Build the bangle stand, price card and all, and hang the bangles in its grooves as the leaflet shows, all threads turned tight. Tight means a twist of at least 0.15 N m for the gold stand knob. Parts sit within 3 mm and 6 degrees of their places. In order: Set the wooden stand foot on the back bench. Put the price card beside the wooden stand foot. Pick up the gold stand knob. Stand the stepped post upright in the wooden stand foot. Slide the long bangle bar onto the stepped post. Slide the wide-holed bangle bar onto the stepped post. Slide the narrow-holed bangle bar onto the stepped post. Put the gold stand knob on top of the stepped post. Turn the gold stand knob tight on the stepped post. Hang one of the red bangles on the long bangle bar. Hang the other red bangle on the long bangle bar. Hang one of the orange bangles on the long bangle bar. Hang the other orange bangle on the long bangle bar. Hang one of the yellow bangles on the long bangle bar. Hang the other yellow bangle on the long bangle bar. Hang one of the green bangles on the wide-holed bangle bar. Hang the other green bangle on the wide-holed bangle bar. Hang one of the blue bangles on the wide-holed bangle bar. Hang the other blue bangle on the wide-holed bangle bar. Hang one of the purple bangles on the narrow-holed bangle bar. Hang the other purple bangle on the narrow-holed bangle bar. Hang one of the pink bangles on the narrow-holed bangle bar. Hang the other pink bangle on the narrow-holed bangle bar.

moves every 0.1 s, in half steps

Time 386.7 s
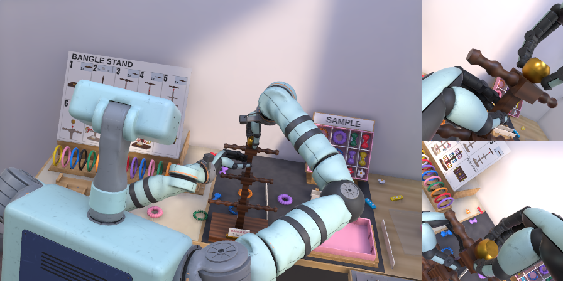C532 R546684547500600500484500599024t512519604i518556606m503555605e583663462 L545701547599511502502501400007t513472604i518453605m503452605e436730517

Ri500500499m500495500
Ri500501500m500495500
Rt500501500i500499500m500499500
Rt501514497i500491498m500496498 Li498526484m501515491
Rt502522494i499485495m500493496
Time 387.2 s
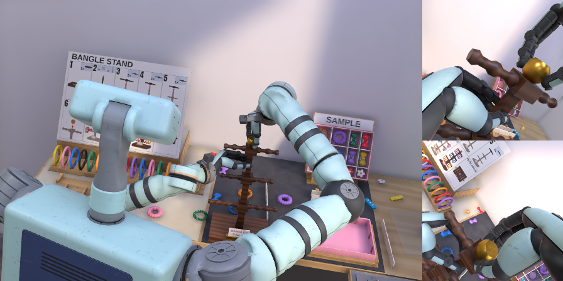C532 R546684547500600500484500599023t512518604i518555605m503552606e583663462 L545701547599511502502501400007t513472604i518453605m503452605e436730517

Rt502519495i499487496
R498496499500502500500t502521494i499486495m501493497
R498496499500518500500t502524492i500483494m501492497
R498496499500534500500
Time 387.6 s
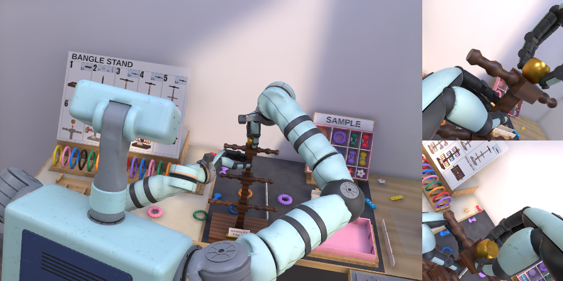C532 R546684547500600500490500599019t512521604i518553605m504552605e583663462 L545701547599511503502501400007t513472604i518453605m502452605e436730517

R498496499500540498500i499484494m500492496
R498496499498540499500t505524491m500491496
R498498499500540500500
R498498499500540500500t509527489i499483493m500489495
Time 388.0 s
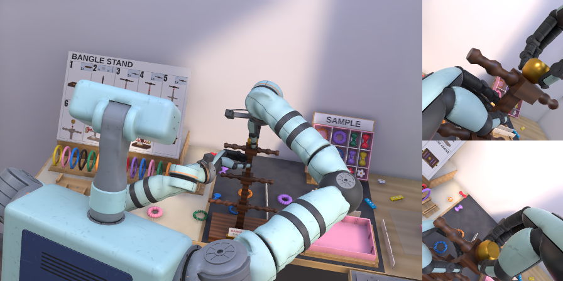C532 R546684547500600500520500598018t507521604i518552605m503552605e581658463 L545701547599510502502501400007t513472604i518453605m502452605e436730517

R498496499500542500500t511531487i499482492m500488494
R498496499500540500500t512533485i498480490m501487493
R498496499500524498500t513532485i497479490m501488494
Rt515532486m501489495
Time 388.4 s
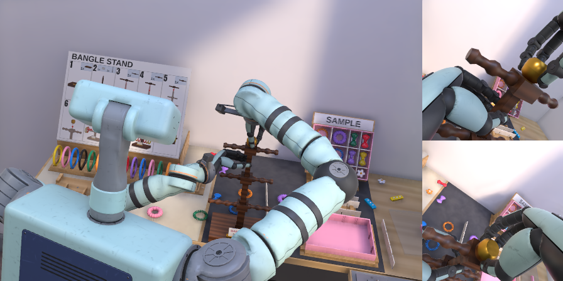C532 R546684547500600500544500590014t506524603i524550604m503550604e578654465 L545701547599510502502501400007t513472604i518453605m502452605e436730517

hold
hold
Rt513525491i495483492m501492496
Rt505509498i498494498m500497499
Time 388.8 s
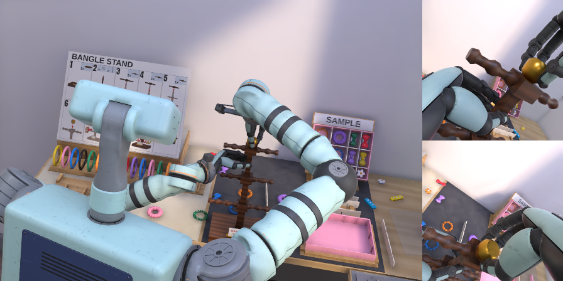C532 R546684547500600500544500590015t505523603i520552605m502551604e578654465 L545701547599510502502501400007t513472604i518453605m502452605e436730517

Rt500499500i501500500m500501500 Lt502465480
Ri503500500m500501500
Rt501499500i501501500m500502500
Rt501499500i501502500m500502500
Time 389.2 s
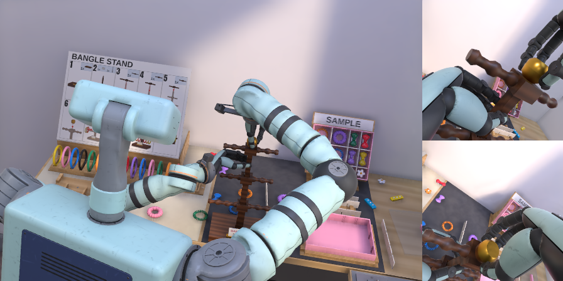C532 R546684547500600500545500590020t504521603i521553605m502553605e578653465 L545701547599510502502501400007t512472604i518453605m502452605e436730517

Rt503495500i501506500m500507500
Rt506493501i499509500m501509500
Rt508494501i497507500
Rt505498501
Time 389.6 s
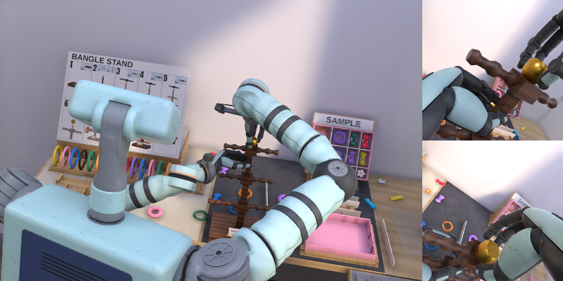C532 R546684547500600500545500589032t508516604i521560605m503560605e577653465 L545701547599510502502501400007t512472604i518453605m502452605e436730517

Rt503501500i497501500
Rt501502500
hold
hold
R498496499500466500500 Lm503516490
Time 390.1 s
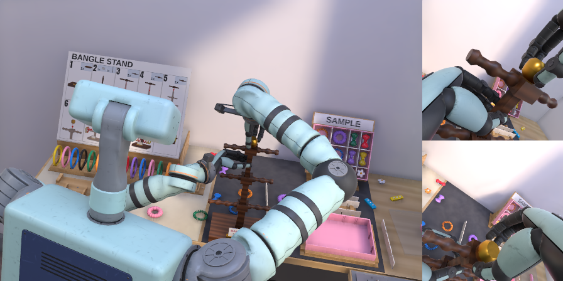C532 R546684547500600500545500589034t512516604i518563605m503562605e577653465 L545701547599510502502501400007t512472604i518453605m502452605e436730517

R498494499500430500500
R501496498500418502500
R501496498500424502500
R500496498500452502500
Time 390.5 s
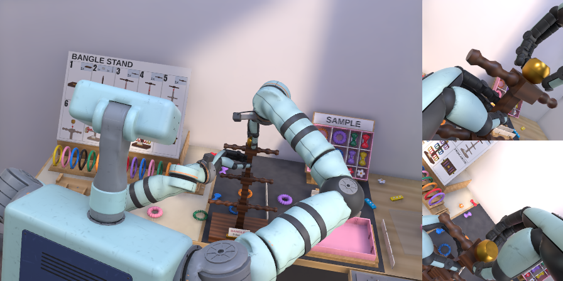C532 R546684547500600500491500600034t512516604i518563605m503562605e582662462 L545701547599511502502501400007t512472604i518453605m502452605e436730517

R498498499
hold
hold
Rt500502500i500498500m500498500
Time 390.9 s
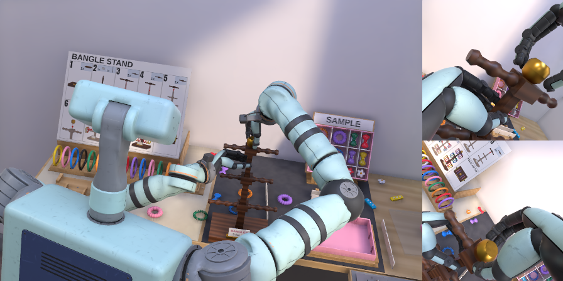C532 R546684547499600500484500599034t512516604i518562605m503562605e583663462 L545701547599510502502501400007t512472604i518453605m502452605e436730517

Rt500504500i500496500m500496500
Rm500496500
Rt500504500i500496500m500496500
Rt500498500i500496500m500496500
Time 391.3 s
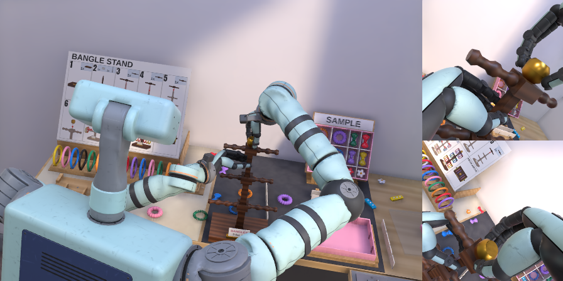C532 R546684547499600500484500599026t512519604i518558605m503557605e583663462 L545701547599510503502501400007t512472604i518453605m502452605e436730517

Ri500496500m500496500
Ri500496500m500496500
Ri500496500m500496500
Ri500501500m500496500
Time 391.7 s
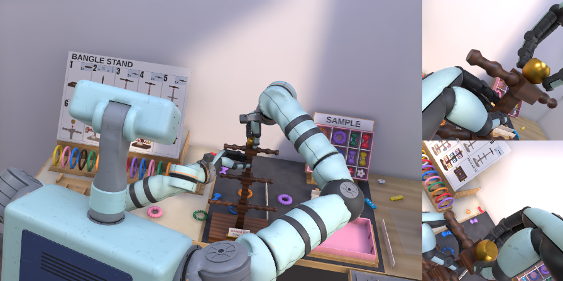C532 R546684547499600500484500599024t512517604i518555605m503552605e583663462 L545701547599510502502501400007t512472604i518453605m502452605e436730517

Rm500496500
Rt501501500i500499500m501500500
Rt501512498i500492498m500497498
Rt502518496i499488496m500495497
Rt502518495i499488496m500494497
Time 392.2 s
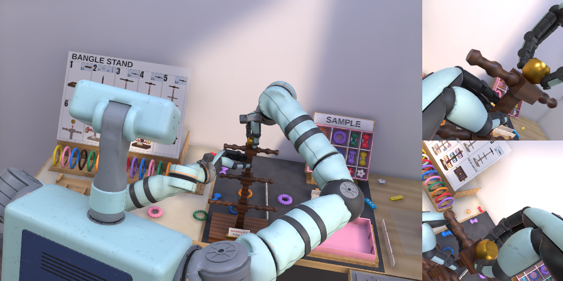C532 R546684547499600500484500599020t513520604i517554605m503551604e583663462 L545701547599510502502501400007t512472604i518453605m502452605e436730517

R498496499502502500500t502521494i499486495m501493497
R498496499500518500500t502524492i500484494m501493497
R498496499500534498500
R498496499500540498500t503524492i499483494m500491497
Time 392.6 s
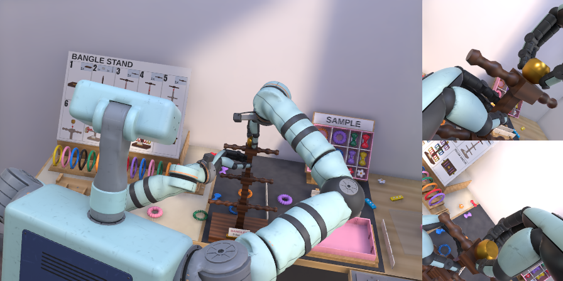C532 R546684547500600500501500600019t510521604i519552605m504551604e582661462 L545701547599510502502501400007t512472604i518453605m502452605e436730517

R498496499500540500500
R498496499500540500500
R498498499500540500500t509528490i498483493m500489495
R498498499500542500500t511531488i499481492m501488495
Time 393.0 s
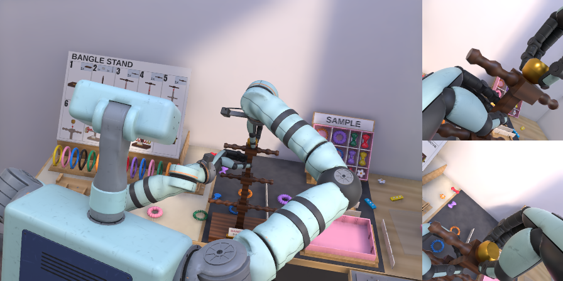C532 R546684547499600500531500595017t506521603i518551605m503551605e580657463 L545701547599510502502501400007t512472604i518453605m502452605e436730517

R498498499500540498500t513534485i499479490m501487494
R498496499500524498500
Rt514532486i493479490
Ri496478489
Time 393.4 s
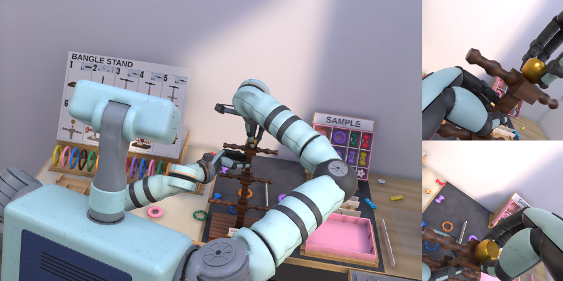C532 R546684547500600500545500590015t505523603i519552605m503549605e578653465 L545701547599510502502501400007t512472604i518453605m502452605e436730517

hold
Rt513525491i499482492m501492496
Rt505509498i500494498m500497499
Rt499500500i499501500m500501500
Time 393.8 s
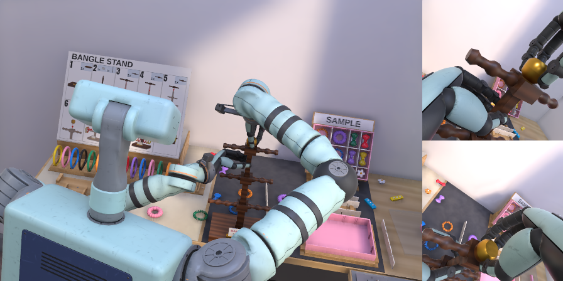C532 R546684547500600500544500590016t506522603i521552605m503550605e578653465 L545701547599510502502501400007t512472604i518453605m502452605e436730517

Rt499499500i498502500m500501500
Rt500498500i499502500m500502500
Rt501498500i499502500m500502500
Rt503495500i499505500m500507500
Rt506493501i499508500m500511500 Lt501464479
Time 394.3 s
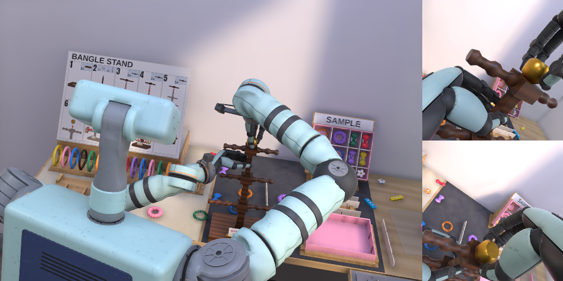C532 R546684547500600500545500589024t505518603i518556605m503554605e577653465 L545701547599510502502501400007t512472604i518453605m502452605e436730517

Rt506495501m500509500
Rt505500501
Ri500501500m501501500
Rt502502500
hold
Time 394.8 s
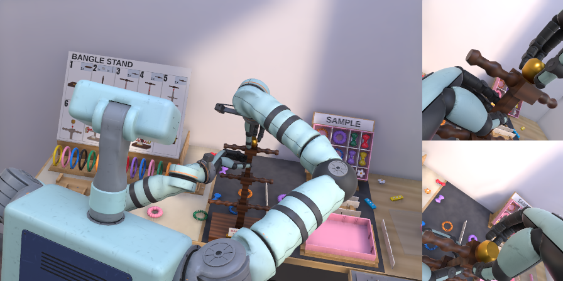C532 R546684547500600500545500589035t512516604i518563605m504563605e577653465 L545701547599510502502501400007t512472604i518453605m502452605e436730517

hold
R498496499500466500500
R498496499500430500500e526552489
R500496498500418502500
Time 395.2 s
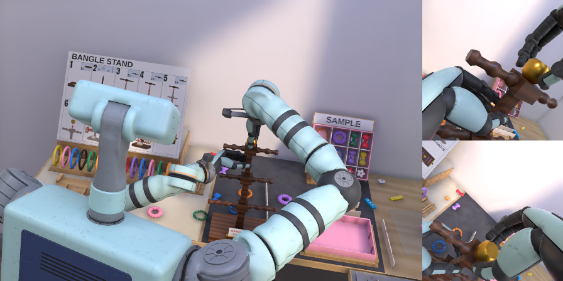C532 R546684547500600500513500599034t512516604i518563605m504563605e580658464 L545701547599510502502501400007t512472604i518453605m502452605e436730517

R501496498500424502500t500502500i500497500m500497500
R501496498500452500500t500504500i500495500m500495500
Rt500504500i500495500m500495500
Rt500504500i500495500m500495500
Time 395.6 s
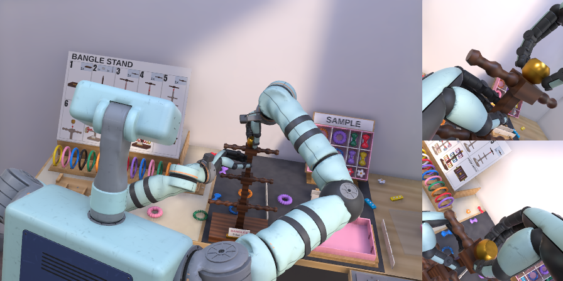C532 R546684547500600500484500599027t512518604i518558605m504558605e583664463 L545701547599510502502501400007t512472604i518453605m502452605e436730517

Rt500499500i500495500m500495500
Ri500495500m500495500
Ri500499500m500495500
Rm500495500
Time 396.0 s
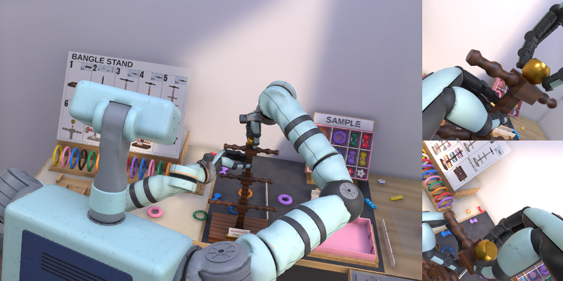C532 R546684547500600500484500599024t512517604i518555606m504552606e583664463 L545701547599510502502501400007t512472604i518453605m502452605e436730517

Rm500497500
Rt501513497i499490497m500496498
Rt502523494i499484495m500494496
Rt502519495i499487496
R498496499500502500500t502522494i499485495m500494497
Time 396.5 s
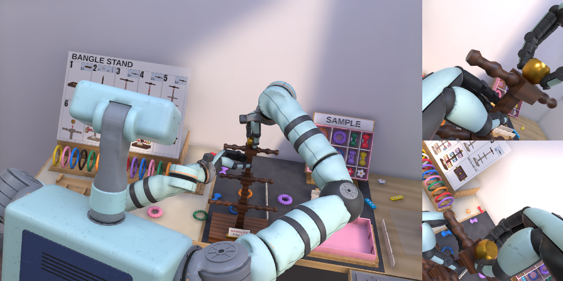C532 R546684547500600500484500599019t512520604i518553605m504551605e583664463 L545701547599510502502501400007t512472604i518453605m502452605e436730517

R498496499500518500500t503525492i499483493m500492497
R498496499500534500500
R498496499500540500500
R498498499500540500500
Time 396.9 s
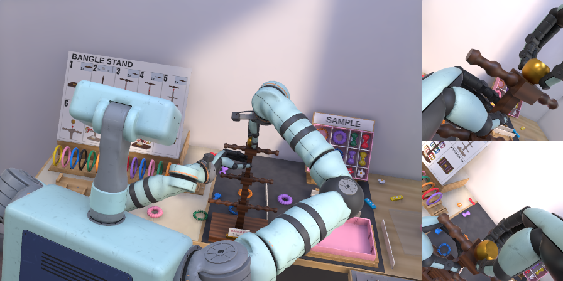C532 R546684547500600500505500600018t509520604i518552605m503551605e582661463 L545701547599510502502501400007t512472604i518453605m502452605e436730517

R498498499500540500500t507528490i499482493m501491496
R498498499500542498500t509531487i499480492m501490495
R498498499500542498500t511534485i499479490m501488494
R498498499500538500500t513534485
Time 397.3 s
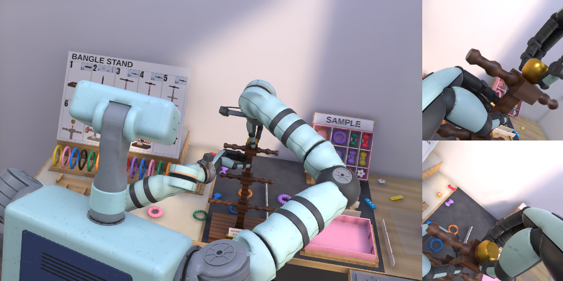C532 R546684547500600500535500594016t506522603i519551605m504551605e579656464 L545701547599510502502501400007t512472604i518453605m502452605e436730517

R498496499500524500500i497479490
Rt516532485 Lt503464479
hold
hold
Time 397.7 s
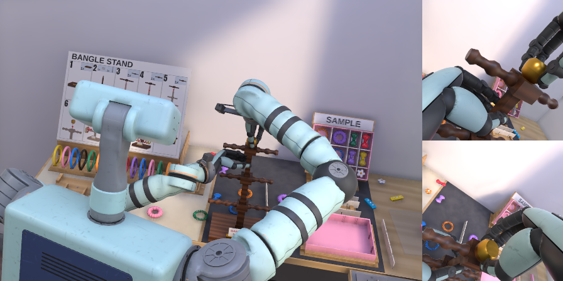C532 R546684547500600500545500589015t506523603i521551605m504551605e578654465 L545701547599510502502501400007t512472604i518453605m502452605e436730517

Rt513524491i496482492m500491496
Rt504509498i498494498m500497499
Rt499500500i499500500m500501500
Rt500499500i499501500m500502500
Rt501499500i500502500m500502500
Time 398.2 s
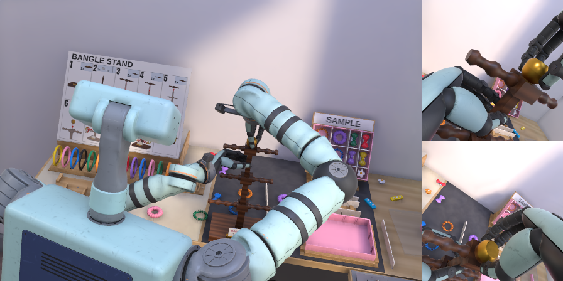C532 R546684547500600500545500589019t504521603i521553605m504552605e578654465 L545701547599510502502501400007t512472604i518453605m502452605e436730517

Rt501498500i500502500m500502500
Rt503495500i500506500m500507500
Rt506493501i498509500m500509500
Rt507495501
